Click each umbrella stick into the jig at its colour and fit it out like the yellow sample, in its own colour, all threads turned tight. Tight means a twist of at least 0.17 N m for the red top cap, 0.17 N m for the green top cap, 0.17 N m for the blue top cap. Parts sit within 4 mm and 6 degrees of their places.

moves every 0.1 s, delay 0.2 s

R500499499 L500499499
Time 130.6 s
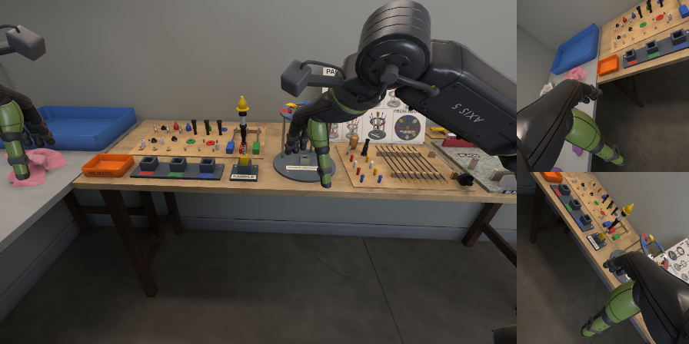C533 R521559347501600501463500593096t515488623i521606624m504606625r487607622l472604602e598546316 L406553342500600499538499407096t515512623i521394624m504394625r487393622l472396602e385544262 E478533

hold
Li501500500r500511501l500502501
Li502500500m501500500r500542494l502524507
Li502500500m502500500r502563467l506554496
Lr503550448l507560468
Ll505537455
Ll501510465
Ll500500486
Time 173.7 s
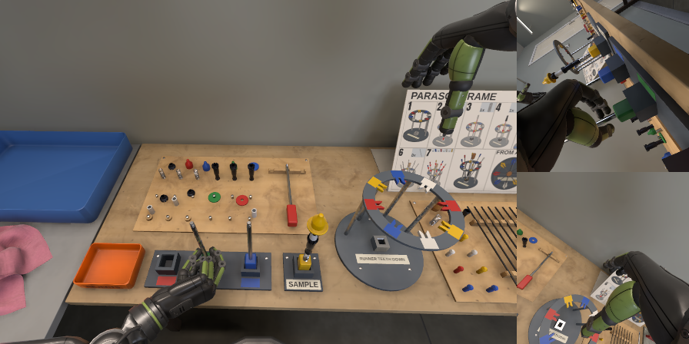C549 R563554333501600500499500600096t515488623i521606624m504606625r487607622l472604602e623541276 L470637308507518598400498507017t516470624i523438625m507437625r490459561l478459555e376592249 E500549

hold
L499499498t500507500i500493500m500494500r500500502l500500501
L498493488500499500500m500493500r500500502
L495488478e494490493
L485492480499496500500e491485492
L474500491498493500500
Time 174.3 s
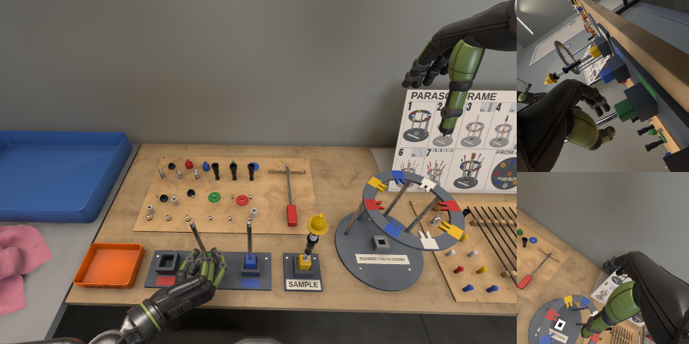C549 R563554333501600500499500600096t515488623i521606624m504606625r487607622l472604602e623541275 L469636306507518598400498507028t515475624i523432625m506432625r491460565l479461559e375592248 E500549

L465508508496491499500
L461512524494490499500
L463513536492489499500
L469512542489489499500
L476509546487489498500
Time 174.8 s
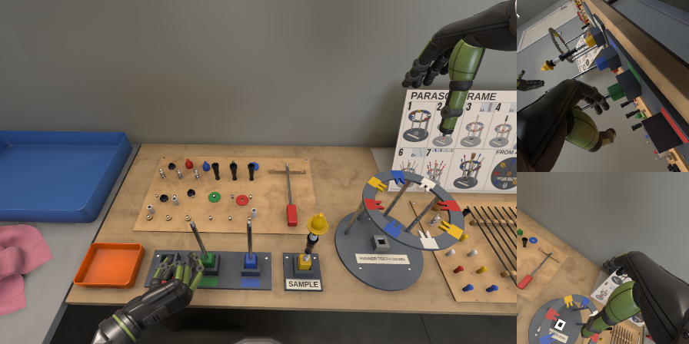C549 R563554333501600500499500600096t515488623i521606624m504606625r487607622l472604602e623541276 L455637306494524597400499495032t515477624i523430625m506429625r490460565l479461559e371582245 E500549

L483506549485489498500
L491503548484490497500
L498501545484491495500e507501530
L505499542483492494500
L512498539482494494500
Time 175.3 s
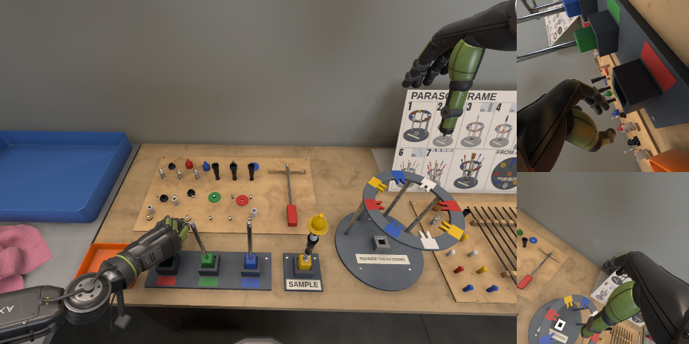C549 R563554333501600500499500600096t515488623i521606624m504606625r487607622l472604602e623541276 L442643330477546586403498475032t515477624i523430625m506429625r490460565l479461559e371581252 E500549

L518496535482496494500
L522495531482496493500
L527494527481497493500
L532494523481499493500
L536494518482500493500
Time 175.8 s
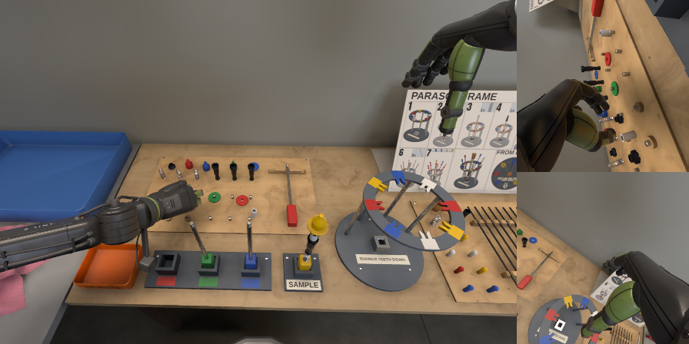C549 R563554333501600500499500600096t515488623i521606624m504606625r487607622l472604602e623541275 L448643350475573564406499465032t515477624i523430625m506429625r490460565l479461559e379579273 E500549

L540494514482501493500
L544494510482503493500
L547495506482504493500
L549497500482505494500
L551497496483506495500
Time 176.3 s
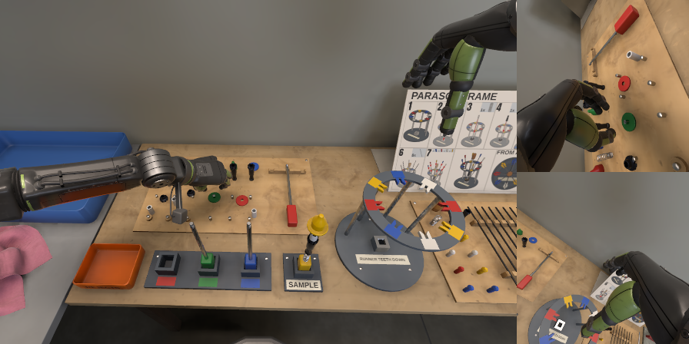C549 R563554333501600500499500600096t515488623i521606624m504606625r487607622l472604602e623541275 L469641359486592536406499466032t515477624i523430625m506429625r490460565l479461559e394571295 E500549

L553498492484508495500e543507522
L554500488484509495500e544510518
L552502484485510496500e545513514
L551503482486511497500
L548504480488512498500
